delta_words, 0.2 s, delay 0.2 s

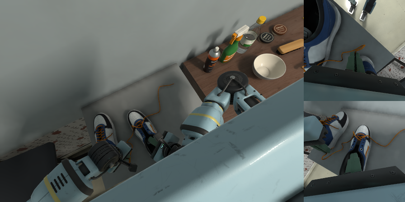R -71 628 48, -60 72 35, 51 0 86, 0. L -190 672 -20, 8 100 -5, -63 1 -78, 3. Base. Camera 744, -11 94 33, 99 11 0

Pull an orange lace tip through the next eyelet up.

R right 0 L right 14 down 27 near 16 tipaway 3 cw 16 tipleft 3 open 3 B500500500
